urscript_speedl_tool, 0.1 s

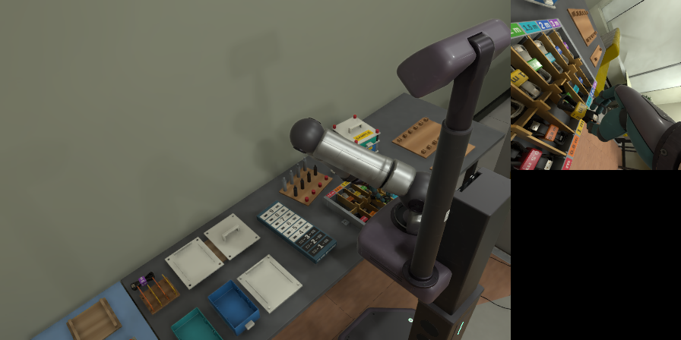R 360 1187 1109, 35 90 -26, 76 -11 64, 23, tips 15 28 124, 24 67 125, 6 66 125, -10 44 56, -22 42 51. Base. Camera 1298, -8 66 74, 99 12 0

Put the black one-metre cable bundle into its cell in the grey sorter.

speedl(in_tool([0.000, 0.000, 0.000, 0.00, 0.00, 0.00]), a=5)
rq_move(236)
set_thumb([0.000, 0.000, 0.000])
set_index([0.000, 0.000, 0.000])
set_middle([0.000, 0.000, 0.000])
set_ring([0.000, 0.000, 0.000])
set_little([0.000, 0.000, 0.000])
set_base([0.000, 0.000, 0.00])
